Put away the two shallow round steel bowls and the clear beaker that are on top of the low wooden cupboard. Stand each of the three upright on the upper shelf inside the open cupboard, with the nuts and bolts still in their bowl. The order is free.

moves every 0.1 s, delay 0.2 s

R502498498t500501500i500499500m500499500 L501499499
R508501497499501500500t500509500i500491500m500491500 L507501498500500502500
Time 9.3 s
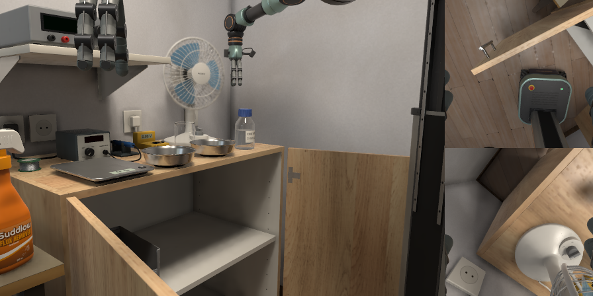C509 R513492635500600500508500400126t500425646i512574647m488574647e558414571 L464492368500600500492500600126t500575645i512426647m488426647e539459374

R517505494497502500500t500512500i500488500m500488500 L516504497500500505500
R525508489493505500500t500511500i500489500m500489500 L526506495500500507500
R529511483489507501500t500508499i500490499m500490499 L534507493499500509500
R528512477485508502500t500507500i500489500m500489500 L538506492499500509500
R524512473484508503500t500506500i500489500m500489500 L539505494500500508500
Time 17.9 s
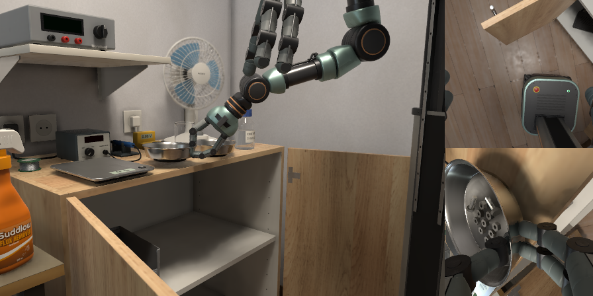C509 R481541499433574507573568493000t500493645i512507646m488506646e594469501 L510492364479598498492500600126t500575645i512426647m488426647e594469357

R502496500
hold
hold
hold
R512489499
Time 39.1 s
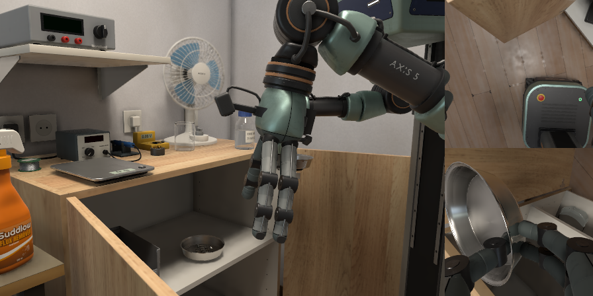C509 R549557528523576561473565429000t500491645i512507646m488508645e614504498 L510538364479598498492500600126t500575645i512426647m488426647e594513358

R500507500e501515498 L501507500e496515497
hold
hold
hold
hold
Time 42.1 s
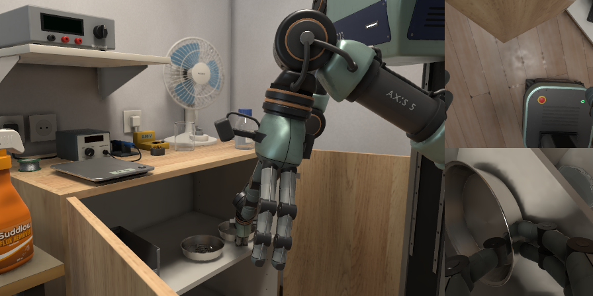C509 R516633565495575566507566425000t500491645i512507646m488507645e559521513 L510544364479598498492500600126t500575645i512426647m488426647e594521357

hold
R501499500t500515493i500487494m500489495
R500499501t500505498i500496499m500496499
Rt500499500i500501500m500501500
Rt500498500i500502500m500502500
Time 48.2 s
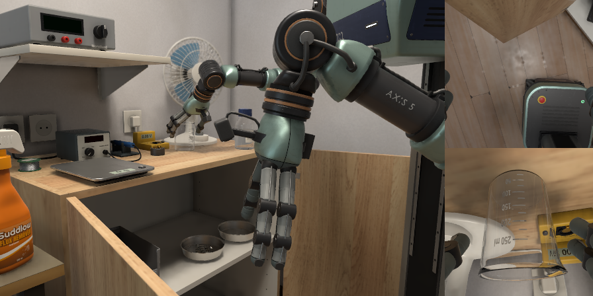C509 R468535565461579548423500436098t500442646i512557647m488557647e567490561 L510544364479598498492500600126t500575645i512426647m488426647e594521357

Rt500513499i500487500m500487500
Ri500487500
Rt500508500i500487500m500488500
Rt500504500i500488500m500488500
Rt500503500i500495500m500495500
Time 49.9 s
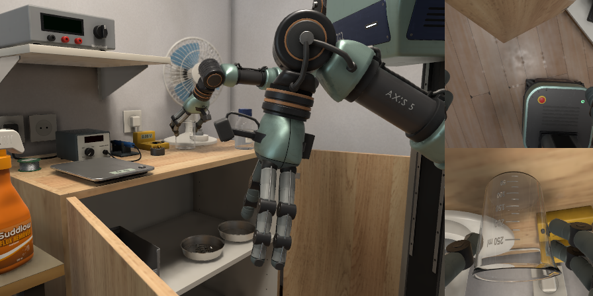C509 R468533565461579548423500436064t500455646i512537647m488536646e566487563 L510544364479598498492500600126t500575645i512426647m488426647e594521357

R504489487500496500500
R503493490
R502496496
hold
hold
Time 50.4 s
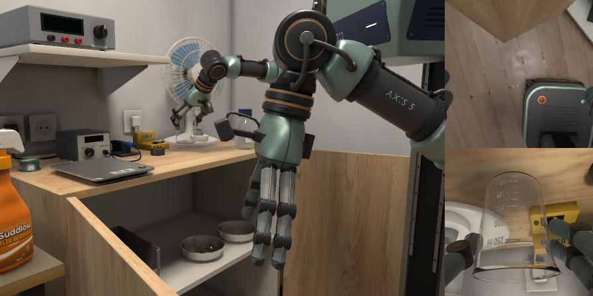C509 R469528561459579546425500433064t500455646i512537647m488536647e566483566 L510544364479598498492500600126t500575645i512426647m488426647e594521357

R504497486500497500500
R506495471500494500500
R508494459501489500500
R508495452501484500500
R507497451500482500500
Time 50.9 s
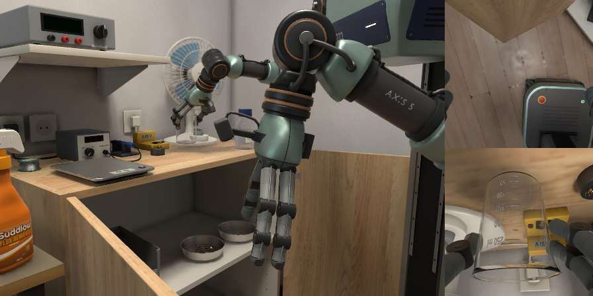C509 R470527553456579543430500429064t500455646i512537647m488536647e567489562 L510544364479598498492500600126t500575645i512426647m488426647e594521357

R504498453500481500500
R501498455500481500500
R500499458500481500500
R500500458499481500500
R500500459500481500500
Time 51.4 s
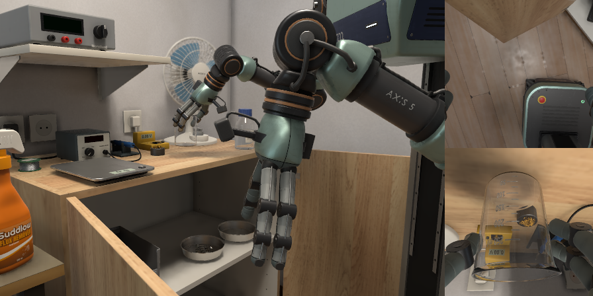C509 R472526528445579527457501410064t500455646i512537647m488536647e571506546 L510544364479598498492500600126t500575645i512426647m488426647e594521358

R501499460500481500500
R502499458500480500500
R502499458500480500500
R503499459500480500500
R505498459500481500500
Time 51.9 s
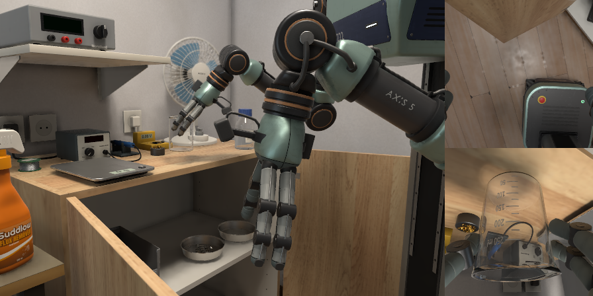C509 R472526505439579506491501400064t500455646i512537647m488536647e573519525 L510544364479598498492500600126t500575645i512426647m488426647e594521358

R507498459499481500500
R509501461499482500500
R512506463500482500500
R517514470500485500500
R521522475500487500500
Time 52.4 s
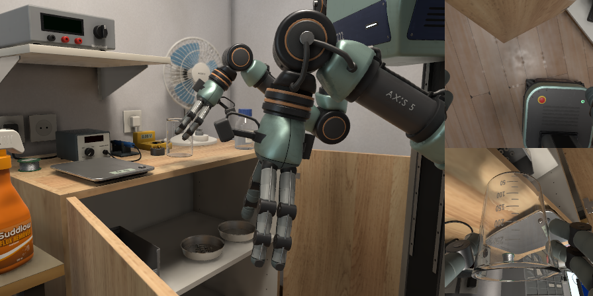C509 R474526485440579486523500403064t500455646i512537647m488536647e574524505 L510544364479598498492500600126t500575645i512426647m488426647e594521358

R522533482500490500500
R521543489500492500500
R517550497
R511553503
R506554507500501500500
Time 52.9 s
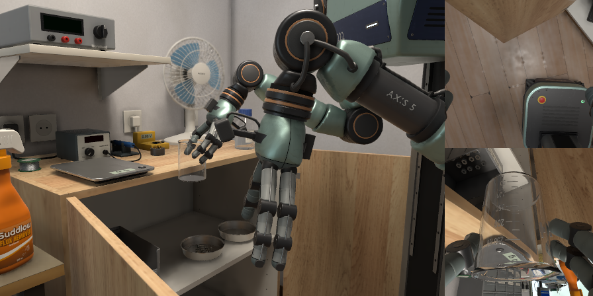C509 R484541473445579474543500410064t500455646i512537647m488536647e591522490 L510544364479598498492500600126t500575645i512426647m488426647e594521358

R502554510500502500500
R498553514500502500500
R496552518500503501500
R494549520500503501500
R494551521500503500500
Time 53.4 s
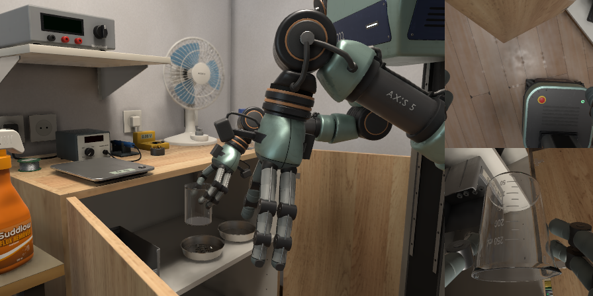C509 R486570477445579474542500409064t500455646i512537647m488536647e597520499 L510544364479598498492500600126t500575645i512426647m488426647e594521357

R494550521500504500500
R495550521500505500500
R494549521500506500500
R492547523500506500500
R487538526500505500500
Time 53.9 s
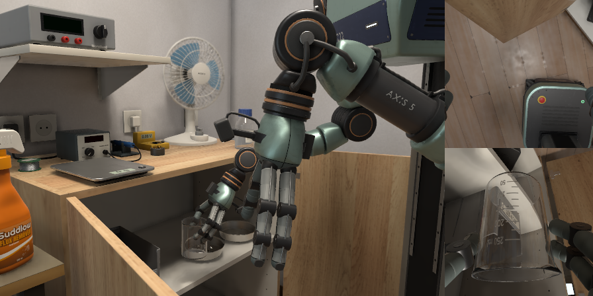C509 R483597488443579478536500407064t500455646i512537647m488536647e590522506 L510544364479598498492500600126t500575645i512426647m488426647e594521357

R482530530500505500500
R477523532501505500500
R476517530501504500500
R480512525500503500500
R485511519500502500500
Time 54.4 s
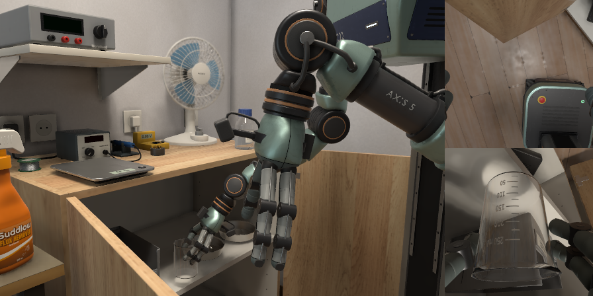C509 R474617502440579483527500404064t500455646i512537647m488536647e572523510 L510544364479598498492500600126t500575645i512426647m488426647e594521357

R492510510
R497507504
R500503501
hold
hold
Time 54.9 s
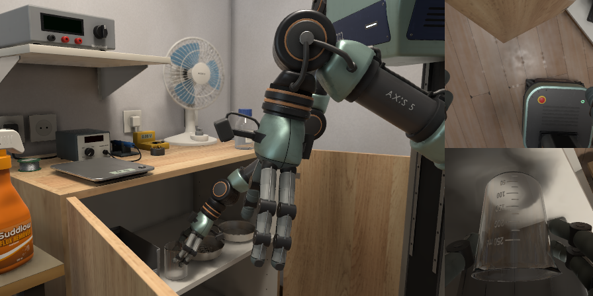C509 R467623511440578485524500403064t500455646i512537647m488536647e559521511 L510544364479598498492500600126t500575645i512426647m488426647e594521357

hold
Rt500507499i500494499m500495499
R501499501t500499500i500499500m500499500
Rt500498500i500501500m500501500
Rt500497500i500503500m500503500
Rt500497500i500504500m500504500
Rt500493500i500511500m500512500
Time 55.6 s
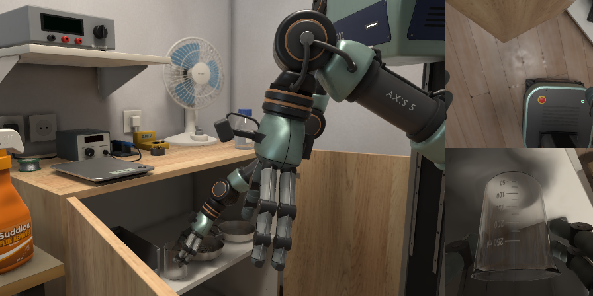C509 R467623511440579485524500403067t500453645i512538647m488537647e559521512 L510544364479598498492500600126t500575645i512426647m488426647e594521358

R505494500t500485500i500518500m500519500
R511489501500500501500t500488500i500517500m500518500
R522485503500501502500t500494500
R532482502499502504500
R542482499499503505500
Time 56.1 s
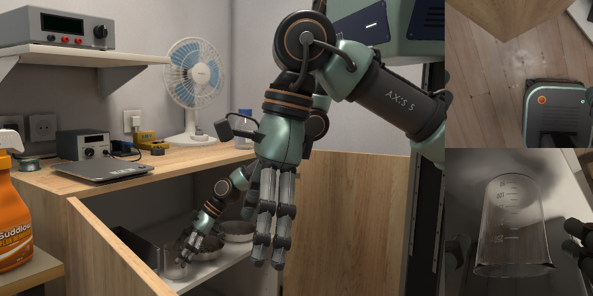C509 R470620511439578486524500403099t500440646i512556647m488556647e567522514 L510544364479598498492500600126t500575645i512426647m488426647e594521357

R547483497499503505500
R547481493499501502500
R540477491500498499500
R534478490501497497500
R527482491501498497500
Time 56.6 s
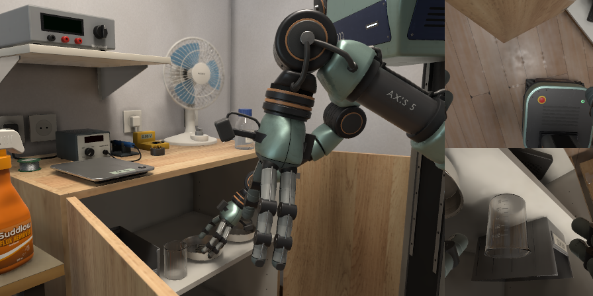C509 R492611510435575487521500402101t500440646i512559647m488559647e595518518 L510544364479598498492500600126t500575645i512426647m488426647e594521357

R520486492500499497500
R513490494500499498500
R507495497
hold
hold
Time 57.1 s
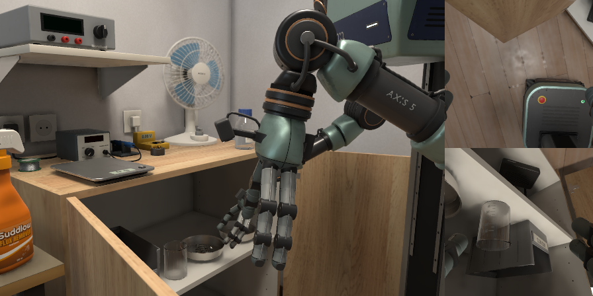C509 R504603506440578486523501403101t500440646i512559647m488559647e605514519 L510544364479598498492500600126t500575645i512426647m488426647e594521358

hold
hold
hold
R499500501
hold
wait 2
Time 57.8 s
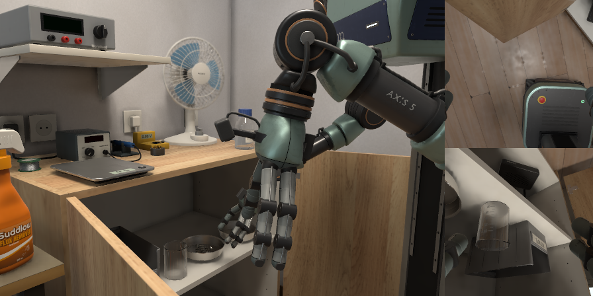C509 R503603506440578486524500403101t500440646i512559647m488559647e605514519 L510544364479598498492500600126t500575645i512426647m488426647e594521358

hold
hold
hold
hold
hold
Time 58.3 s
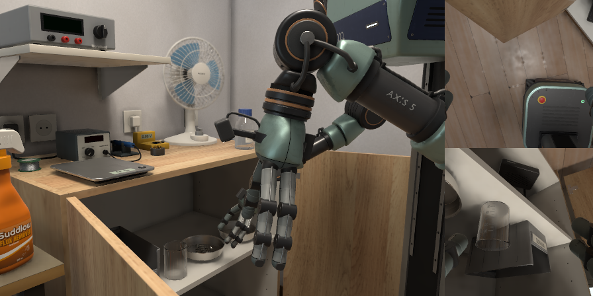C509 R503603506440578486524500403101t500440646i512559647m488559647e605514519 L510544364479598498492500600126t500575645i512426647m488426647e594521357

hold
hold
hold
hold
hold
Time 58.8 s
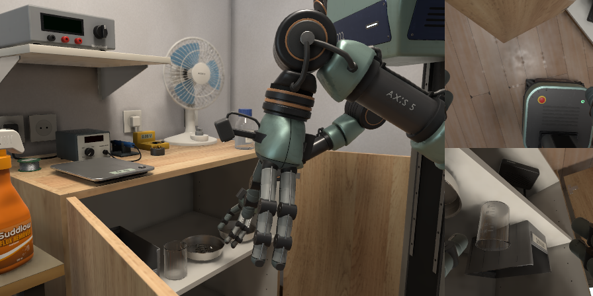C509 R503603506440578486524500403101t500440646i512559647m488559647e605514519 L510544364479598498492500600126t500575645i512426647m488426647e594521357

done
